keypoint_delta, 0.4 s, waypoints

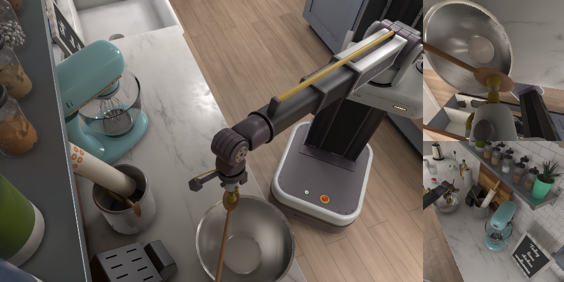R 50 823 379, 6 98 -20, -58 20 79, 0. Camera 1012, 0 83 56, 100 0 0

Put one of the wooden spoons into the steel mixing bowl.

R531587497523477452528486452
